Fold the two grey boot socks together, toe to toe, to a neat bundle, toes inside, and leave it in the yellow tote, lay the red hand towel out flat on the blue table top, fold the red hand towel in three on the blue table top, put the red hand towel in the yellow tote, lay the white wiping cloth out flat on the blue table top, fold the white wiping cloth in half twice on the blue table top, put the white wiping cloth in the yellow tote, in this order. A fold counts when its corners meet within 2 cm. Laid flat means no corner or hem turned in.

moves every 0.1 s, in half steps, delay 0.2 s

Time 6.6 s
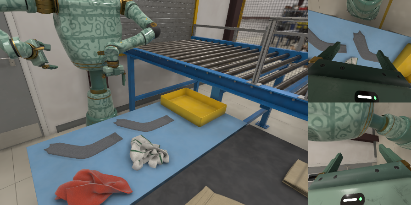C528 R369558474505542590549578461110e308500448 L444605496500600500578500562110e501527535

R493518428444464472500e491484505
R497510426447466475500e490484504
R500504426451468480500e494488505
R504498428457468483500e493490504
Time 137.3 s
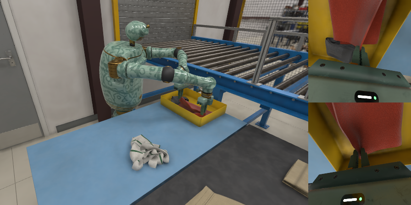C528 R588651503498600497578503562009e522579486 L554644546500600500422500437003e553575616

R503450506503500497500 L501478504
R501472504 L500486503
hold
hold
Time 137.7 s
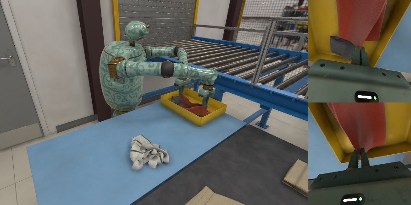C528 R590639505501600500578500562009e521571484 L555639547500600500422500437003e553571618

L500500500
hold
hold
R497522497 L500508500
R495550494 L500518500
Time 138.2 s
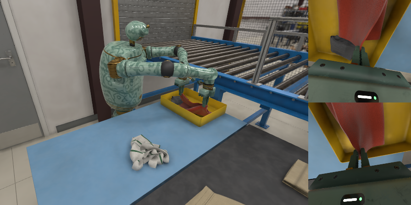C528 R590639505500600500578500562009e521571484 L555639547500600500422500437003e553571618

R493566493 L501524499
R492570494 L501524499499500499500
R492562494 L500522500
R493548493500500500513 L500516500
